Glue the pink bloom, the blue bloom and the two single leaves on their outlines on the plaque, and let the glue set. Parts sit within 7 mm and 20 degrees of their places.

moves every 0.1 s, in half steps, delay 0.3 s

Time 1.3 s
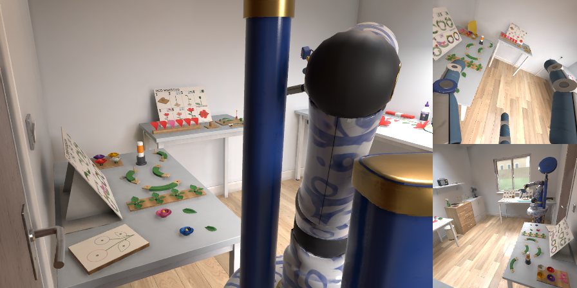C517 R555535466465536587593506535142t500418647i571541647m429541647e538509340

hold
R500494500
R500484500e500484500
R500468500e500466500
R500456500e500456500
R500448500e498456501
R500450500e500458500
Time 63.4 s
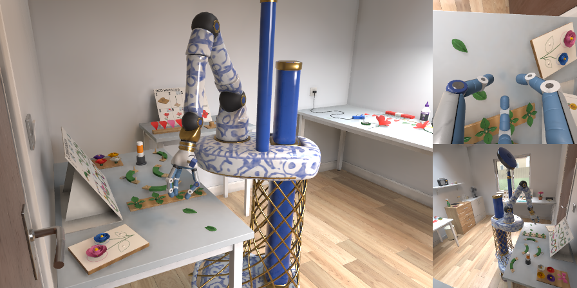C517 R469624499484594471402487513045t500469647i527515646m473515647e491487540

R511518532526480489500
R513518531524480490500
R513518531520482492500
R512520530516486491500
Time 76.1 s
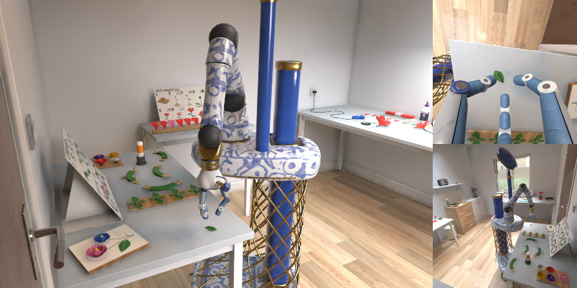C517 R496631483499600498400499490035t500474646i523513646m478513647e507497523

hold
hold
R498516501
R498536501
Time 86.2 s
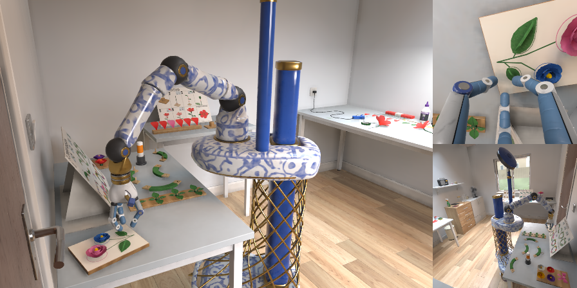C517 R426640478500600500400500495030t500477647i520512647m480511647e465522525

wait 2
R501476502498500501500t500495500i505503500m495503500
R504454505495500504500t500489500i509505500m490506500
R512446514486500512500t500485500i513508500m486508500
R517450521478500520500t500483500i515509500m485509500
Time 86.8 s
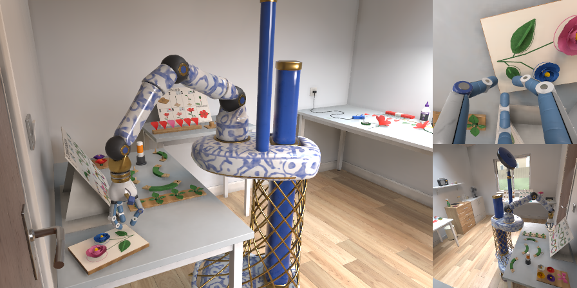C517 R426637478500600500400500495032t500476647i521512647m479512647e465520525

R520454522475500523500t500483500i516509500m484509500
R520460522473500524500t500483500i516509500m484509500
R517464521472500522500t500483500i516509500m484509500
R517466521472500522500t500482500i516509500m484509500
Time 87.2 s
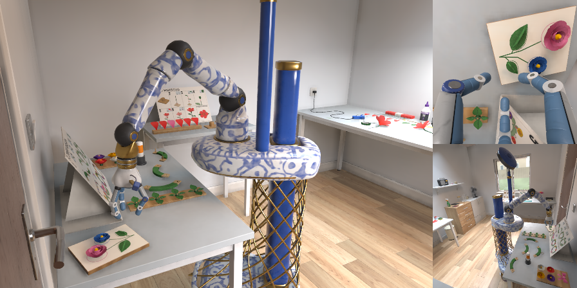C517 R429627481489599487401488496066t500458647i535521647m465521647e472504532

R517468519473500524500t500482500i516509500m484509500
R518468518473500524500t500482499i516509499m484509499
R520466522473500524500t500488500i513508499m487508499
R521464524473500524500t500493500
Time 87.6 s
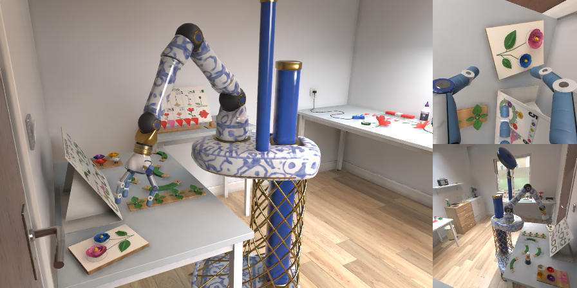C517 R433618485470589465405468501118t500432647i558533647m442533647e480493539

R520464522476500521500t500495500
R517466521483500516500t500498499i501500500
R509480511490500508500
R503494503497500503500
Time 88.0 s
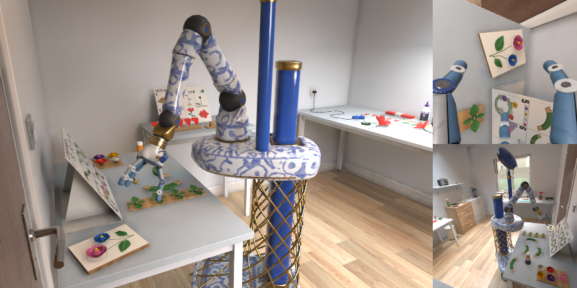C517 R437610490456574449412454509142t500419647i571541646m429541646e485488543

hold
hold
hold
hold
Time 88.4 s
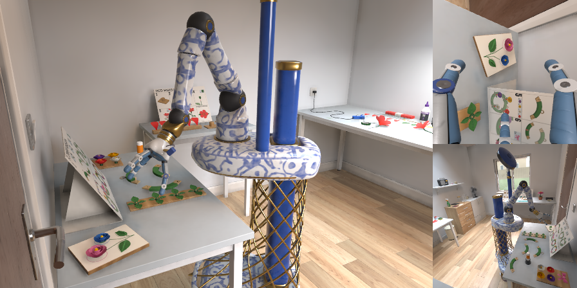C517 R438607491453570446414450511142t500418646i571541646m429541646e487487544

hold
hold
hold
hold
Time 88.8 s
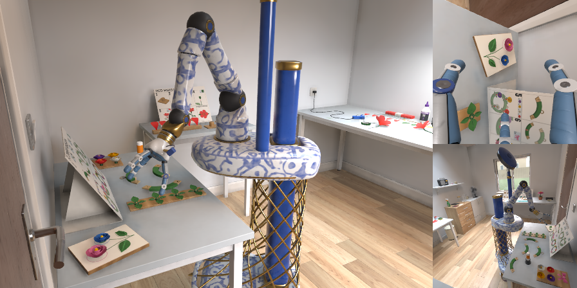C517 R438607491453570446414450511142t500418646i571541646m429541646e487487544

hold
hold
hold
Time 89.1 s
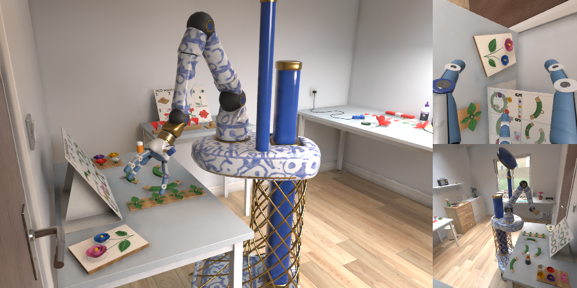C517 R438607491453570446414450511142t500418646i571541646m429541646e487487544

hold
hold
hold
hold
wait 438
done
